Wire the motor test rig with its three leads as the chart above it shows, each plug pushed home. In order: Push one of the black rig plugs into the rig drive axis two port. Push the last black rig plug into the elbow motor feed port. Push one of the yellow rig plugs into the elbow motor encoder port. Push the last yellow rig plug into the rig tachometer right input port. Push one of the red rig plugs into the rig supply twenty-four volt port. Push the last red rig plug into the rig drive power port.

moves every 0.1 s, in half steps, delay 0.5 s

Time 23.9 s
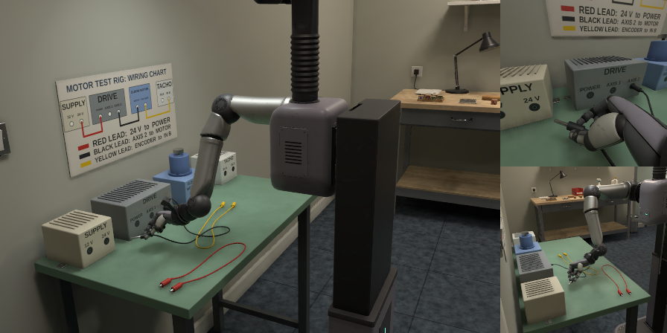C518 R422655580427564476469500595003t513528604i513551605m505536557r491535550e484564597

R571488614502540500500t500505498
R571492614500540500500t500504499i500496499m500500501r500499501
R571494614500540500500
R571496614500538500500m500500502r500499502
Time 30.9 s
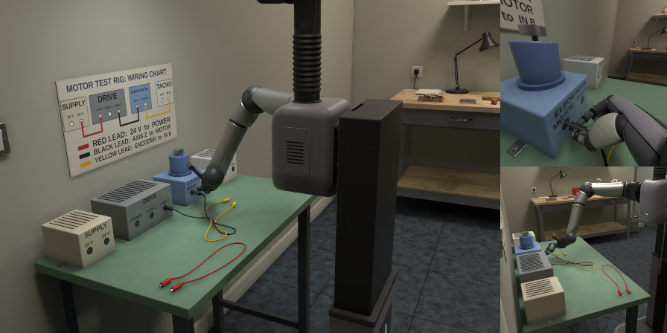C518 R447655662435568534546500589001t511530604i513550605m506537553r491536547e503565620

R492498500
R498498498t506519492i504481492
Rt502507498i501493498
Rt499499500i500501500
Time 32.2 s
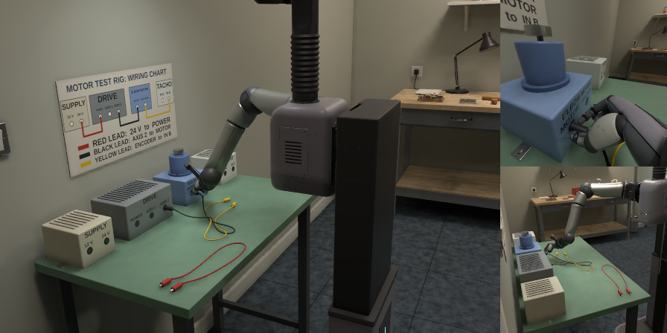C518 R445655663435568533546500589008t511526604i513555605m506538553r491536547e503565620

R517466489m500500502
R533452481
R547450474
R554454469
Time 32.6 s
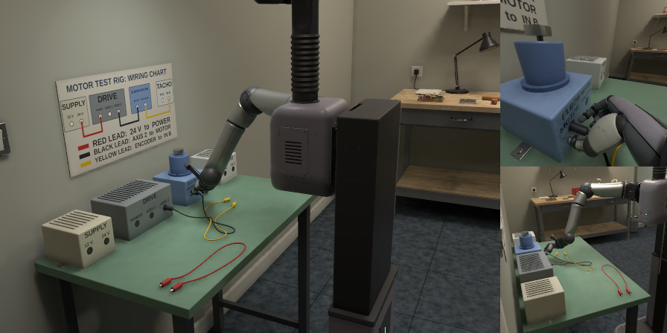C518 R445655663435568533546500589014t512521604i513558605m506537559r491534553e503565620

R550460470
R535474479
R517486487
hold
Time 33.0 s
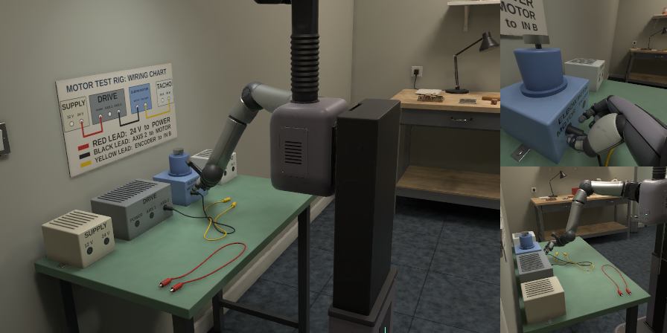C518 R449650661435568533546500589014t513521604i513558605m505537562r491534555e506558622

hold
hold
R507498495500518500500t500496500i500504500
R514498491502536500500
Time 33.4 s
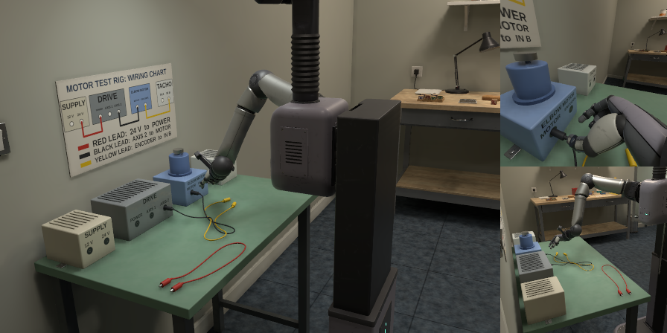C518 R456644657434568533545500589014t513521604i513558605m506537562r491534555e511552624

R519498488502552500500
R522500484502560500500
R522504484502564502500
R522508484502564502500
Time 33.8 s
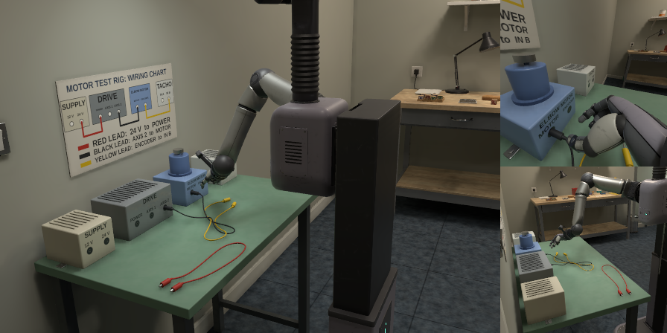C518 R457644657435568534546500589014t513520604i513558605m506537562r491534555e511552624

R521512486502564500500
R521516486504566501500
R521522486504566501500
R521526486504566501500
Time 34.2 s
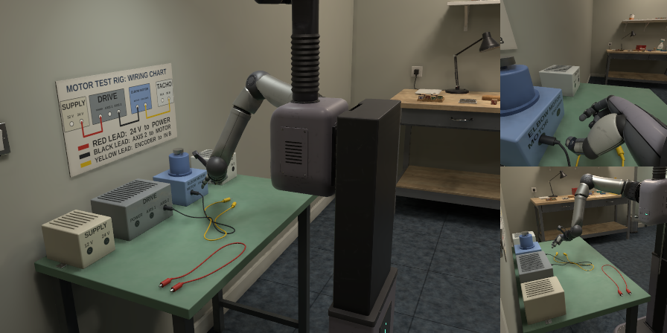C518 R460644656447567552570500571020t512517604i513562605m506537562r491534555e506555621

R521530488502564500500
R521532488502564500500
R519532490502556500500
R516526491502548500500
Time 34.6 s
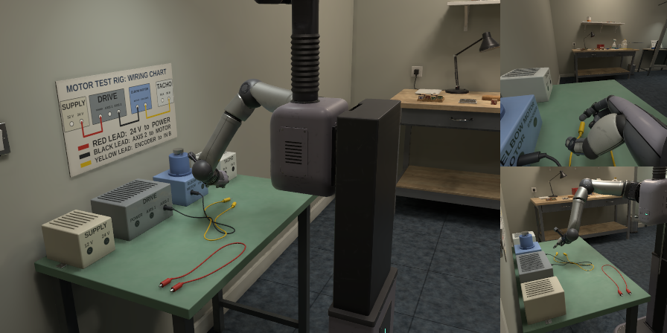C518 R465646654470566569592500540020t512517604i513562605m506537562r491534555e500562618

R510516494502530500500
hold
R503500497500504500500
hold
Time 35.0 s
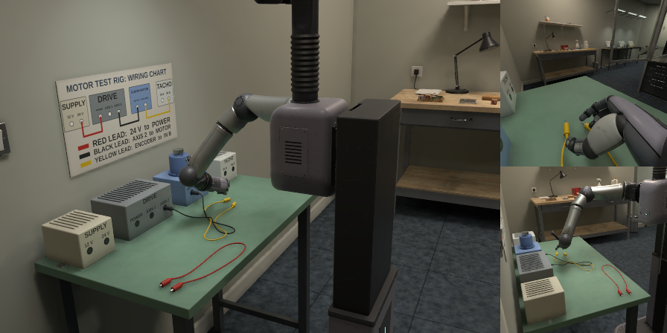C518 R469651653495565576600500507020t512517604i513562605m506537562r491534555e497571615

hold
hold
R502506519
R503516540500502500500
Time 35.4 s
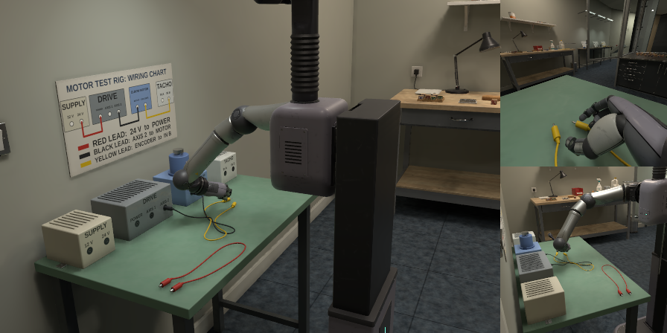C518 R471655652512564576599500485020t512517604i513562605m506537562r491534555e495579612

R506524557t500505500i500496500
R507528559500502500500t500500501i500501500
R508528547502502500500t500504500i500496500
R507528532t500498500i500501500
R505530515
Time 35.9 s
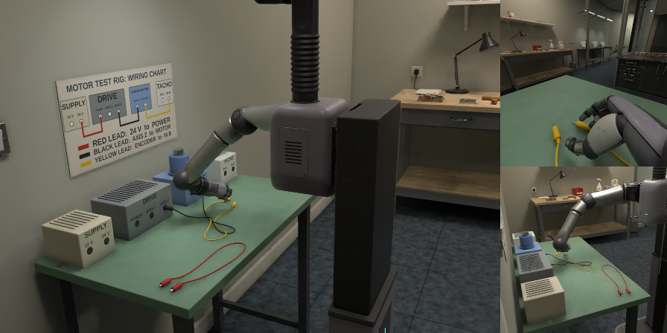C518 R472656655512564575599500484020t512517604i513562605m506537562r491534555e495580612

R505530507
R504520501
R502510498
hold
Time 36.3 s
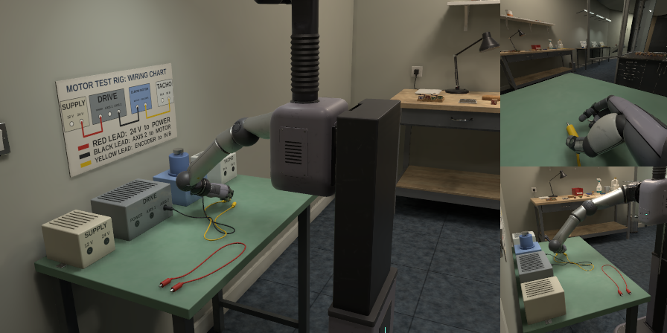C518 R473661664514564575598500482016t513519604i513560605m506537562r491534555e496590609

Rt500504500i500497500
Rt500505500i500496500
hold
Rt499504500i499496500
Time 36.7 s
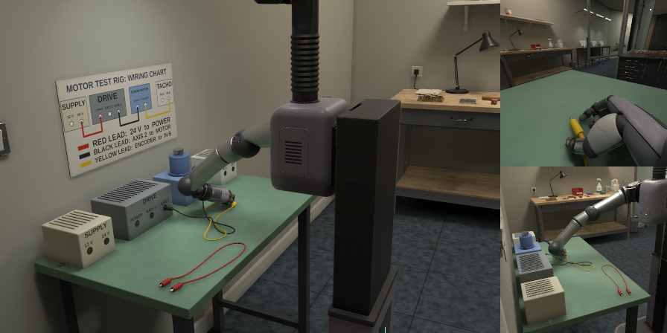C518 R473665665513564576598500482019t513517604i513561605m506537562r491534555e496596606

Rt499504500i500496500
Rt499504500i500495500
Rt499504500i500495500
Rt499504500i500495500
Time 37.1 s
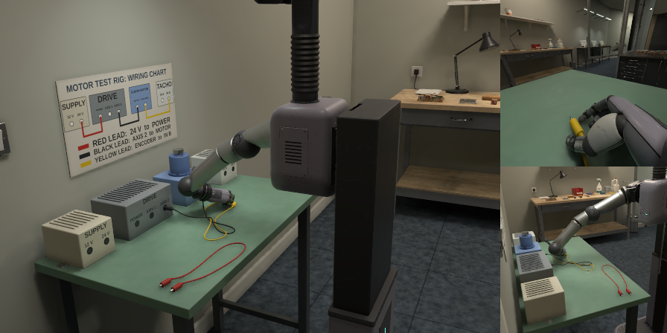C518 R473665665513564576598500483014t514521604i513558605m506537562r491534555e496596606

Rt499505500i500494500
Rt499501500i500496500
Rt500505498i501494498
Rt500509497i501490496m500500498r500500498
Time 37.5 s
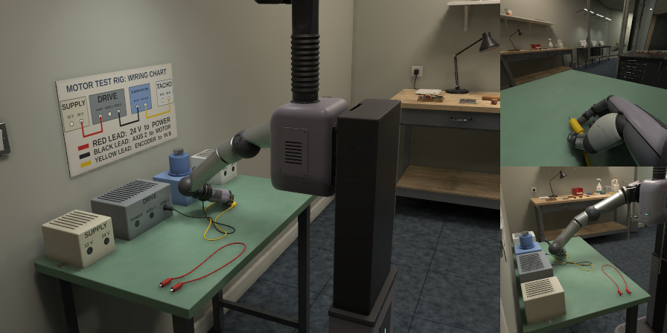C518 R474665665513564576598500483008t513524605i513554606m506537562r491534555e496596606

Rt501512496i502489496m500500497
Rt500507498i501494498r500500498
Rt500506498i501496498m500500497r500500498
Rt499504499i500497499r500500498
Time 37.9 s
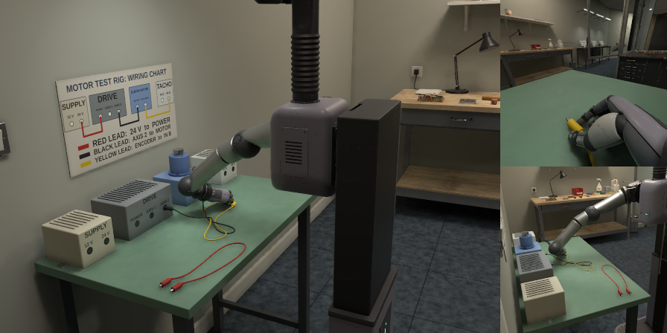C518 R474665665513564576598500483005t513526605i513551606m506537562r491534555e496596606

Rm500500497r500500498
Rr500501498
hold
R500488500
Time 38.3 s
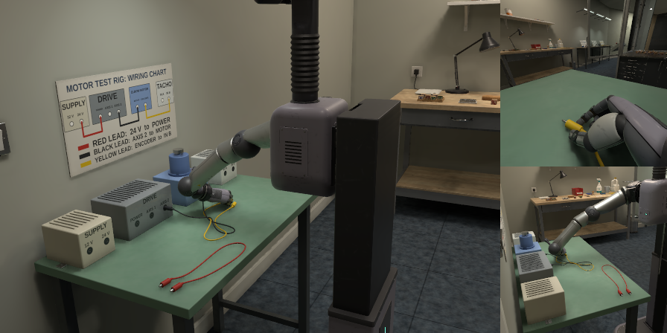C518 R473665665513564576598500483003t514527604i513550605m506537559r491534553e496596606

R500470500
R493452505500492500500
R479446510500480500500
R465446521500464500500t501504499
R452450530500450500500
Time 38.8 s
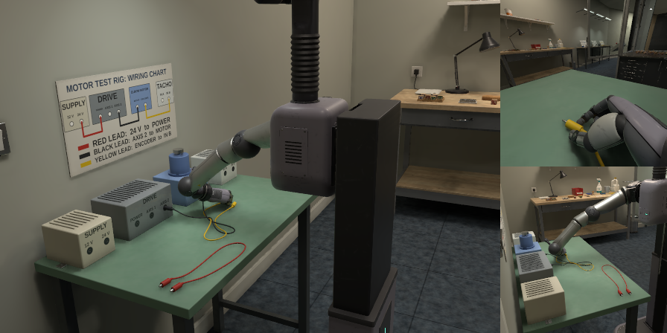C518 R474665665513564576598500483004t513527604i513551605m506537556r491535550e496596606

R447454535500438500500
R449460536500432500500
R461466530500430500500
R474472523500430500500
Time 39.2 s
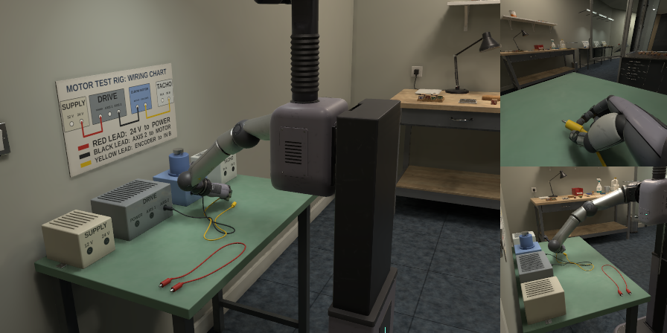C518 R471658667508564576599500489004t512527604i513551605m506537556r491535550e496585612

R490478516500430500500
R504486509500432500500
R520494500500432500500
R532502493500432500500t502504499
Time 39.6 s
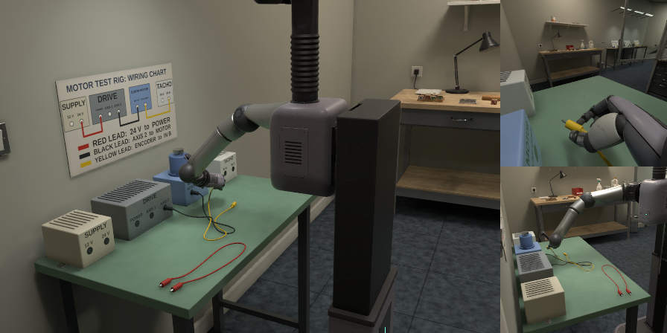C518 R462651673481564574597500525004t513527604i513551605m506537556r491535550e499573617

R546508488500430500500
R553512483500432500500
R542518485498442500500t501505499i501495499
R514524493498458500500t500505499
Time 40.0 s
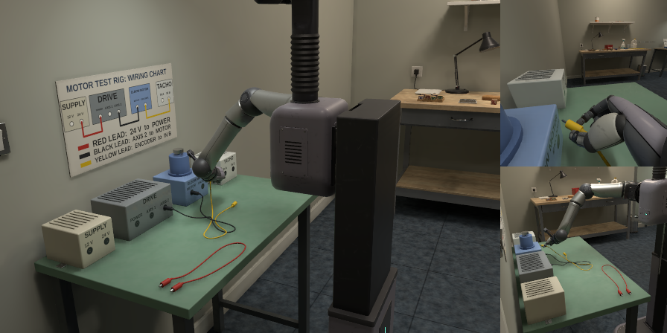C518 R459648676456564563582500558004t513527604i513551605m506537556r491535550e504564621

R487528505500476500500t500504499i501496499
R468528515
R466522515
hold
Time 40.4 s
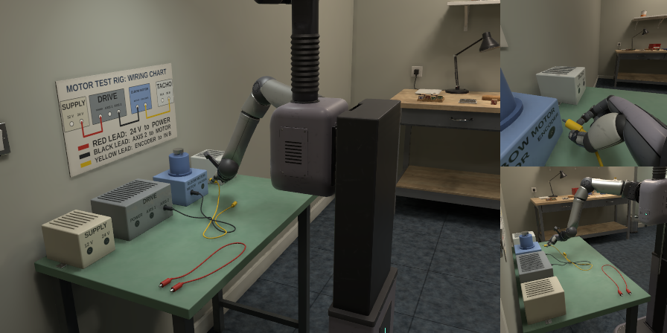C518 R466649674433564537548499588004t514527604i513551605m506537556r491535550e517557628

hold
hold
hold
R493498503497498497500
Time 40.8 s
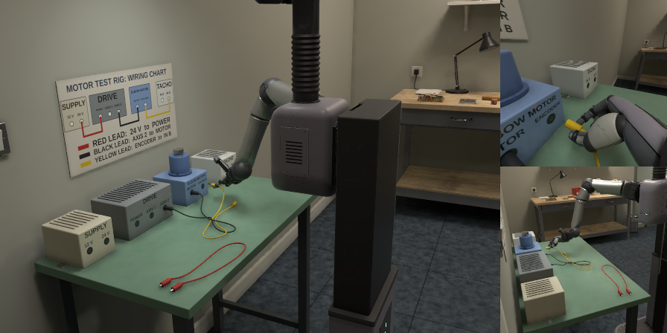C518 R464654674428564527535500594004t514527604i514551605m506537556r491535550e516562629

R486496507495494493500
R484496509
R486496507
R489498506
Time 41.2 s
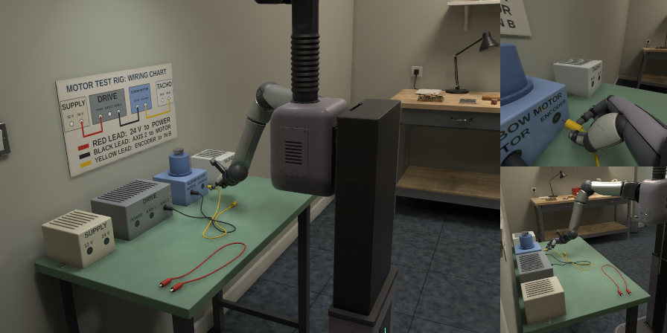C518 R462656675428564527535500594004t514527604i514551605m506537556r491535550e516563628

R489498506
R491498502
hold
hold
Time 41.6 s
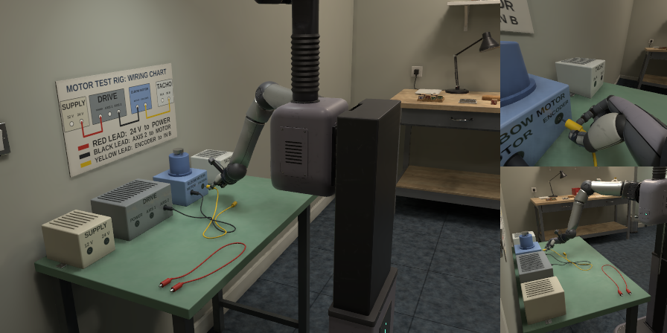C518 R460656676430567524533501595004t514527604i514551605m506537556r491535550e515562628

Rt501505499i500496499
Rt501507498i500494498
Rt502508498i501493498m500500499r500500499
Rt502514495i502487495
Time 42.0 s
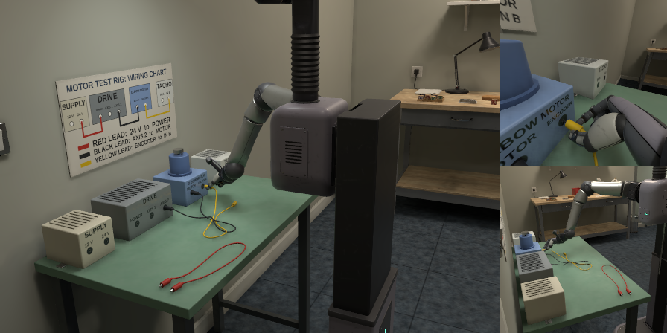C518 R458656677430567524532501595004t513527604i514550605m506537556r491535550e514563627

Rt503522491i504479491
R496498499t504526488i505475487m500501499r500501499
R492498500t502518493i503482492m500501498r500501498
R485498501t503520492i504480491
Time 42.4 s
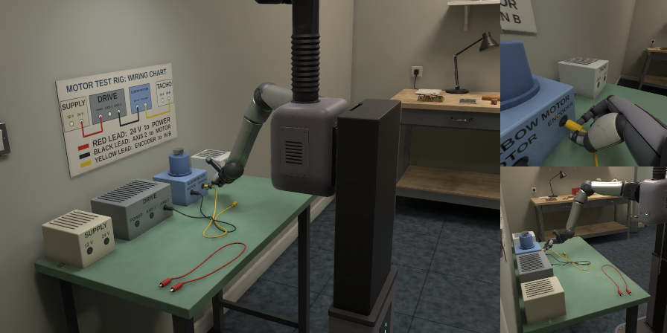C518 R458655677430567524532501595003t513527604i513550605m506537556r491535550e514563627

R483498502t503522490i505478489
R479498503t503525489i505476488
R479498503m500500499
R475496503
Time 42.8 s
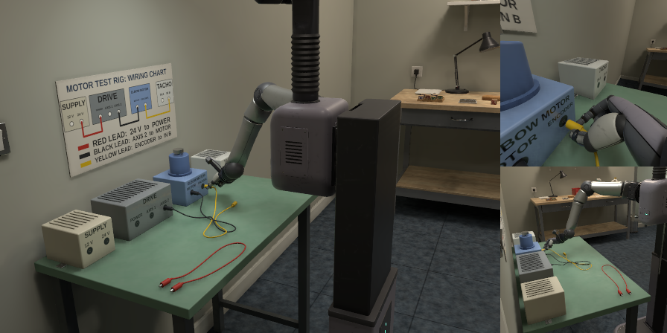C518 R458655677430567524533501595002t514529604i513549605m506538555r491536548e513563627

R472496504
R472496504
hold
hold
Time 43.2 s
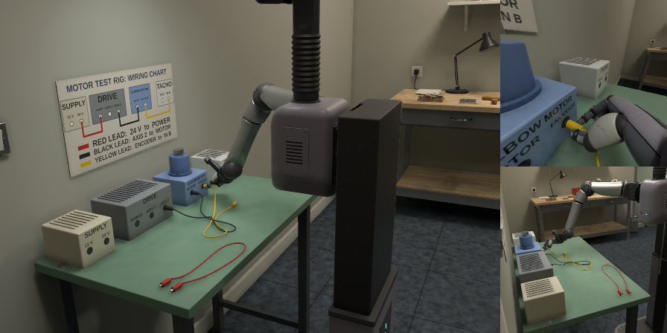C518 R457655678430567524533501594002t513529604i513549605m506538553r491536547e512564627

hold
R482498498
hold
R482498498
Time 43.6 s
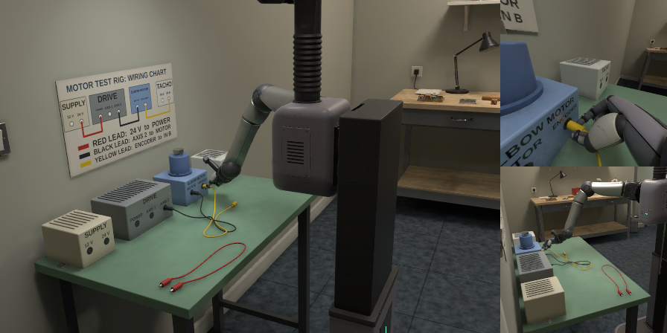C518 R456655679430567524533501594002t511529604i513549605m506538553r491536547e511564626

R490498498
R496498499t504519492i504481491
R498498500t501507498i501493498
Rt500499500i500501500
Rt500498500i500502500
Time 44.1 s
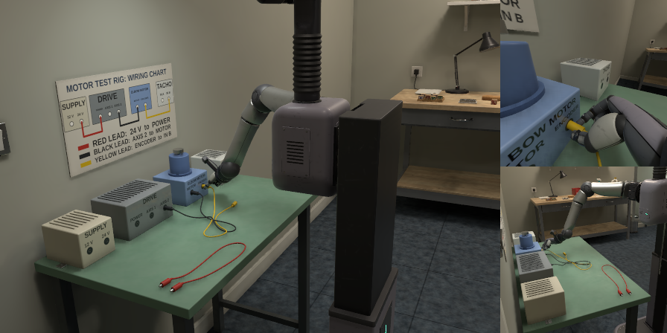C518 R455655679430567524533501594002t511529604i513549605m506538552r491536547e511564626

Rt500497500i500503500
Rt500496500i500503500
Rt501495500i500506500m500499504r500499504
Rm500499503r500498505
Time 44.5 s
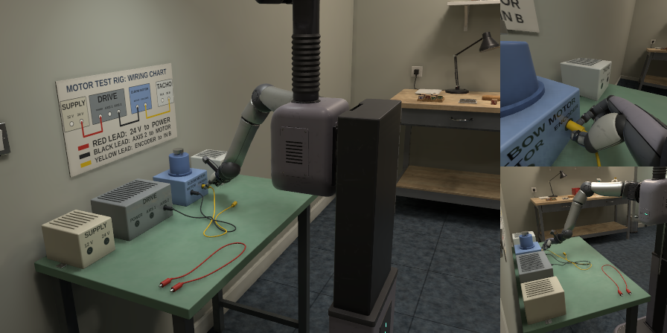C518 R455655679430567524533501594004t511528604i513551605m506538552r491536547e512564626

Ri500503500m500500505r500498506
Rt501498500m499500505r500499504
R503496497m499500505r500500503
R508482493m500499503
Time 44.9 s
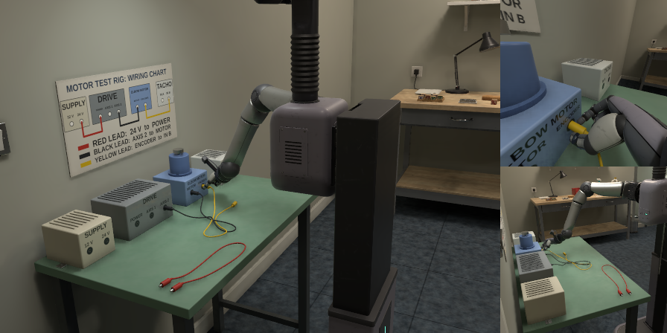C518 R455655679430567524532501595010t511524604i513555605m506538553r491536548e512564626

R515466489m500500503
R529452482r500500501
R542450477
R549452472
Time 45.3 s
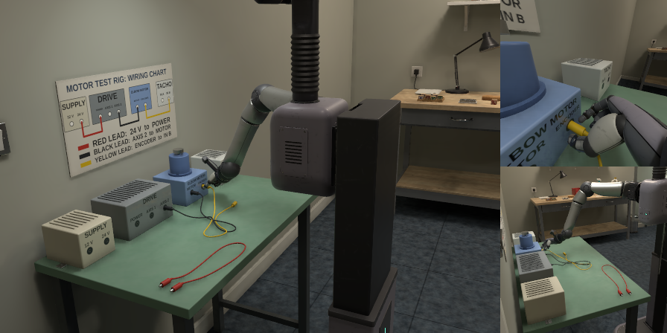C518 R455655679430567524532501595014t512521604i513558605m505537560r491534554e512564626

R547458474
R533472481
hold
hold
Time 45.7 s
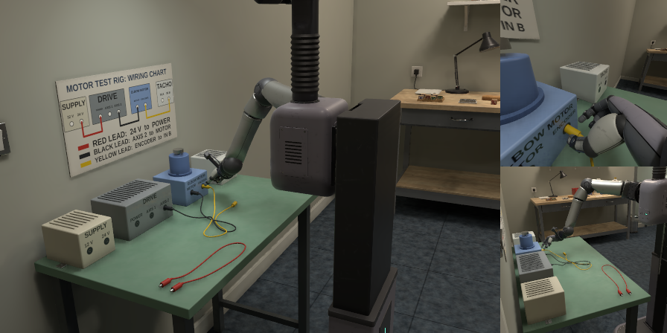C518 R459649677430567524532501595014t512521604i513558605m505537562r491534555e516557628

hold
hold
R501498496
R503498488500510500500
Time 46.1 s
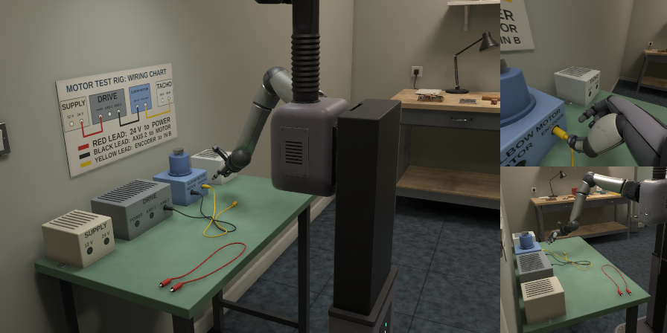C518 R465644673430567524532501595014t512521604i513558605m505537562r491534556e522551629

R506498475502528500500
R509498461502546500500
R511498449502560500500
R513500443502566500500
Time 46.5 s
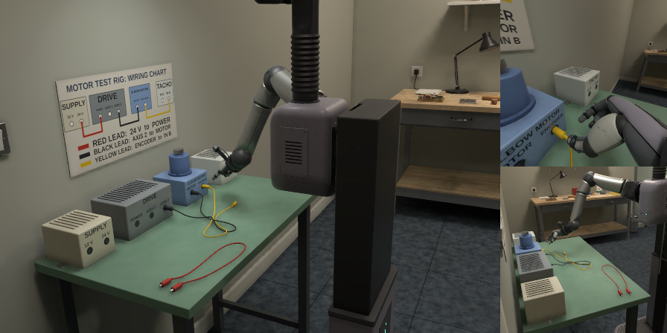C518 R465644673430567524532501595014t512521604i513558605m505537562r491534556e522551629

R515504442502570500500
R515506442502572500500
R513510441500572500500
R511514441500572500500
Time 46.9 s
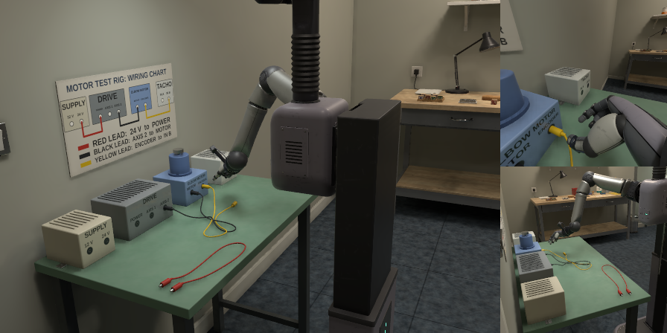C518 R467643669436566539552500585014t512520604i513558605m505537562r491534556e516550626

R511518443502572500500
R510520445502572500500
R512524447502572500500
R512526447502572500500
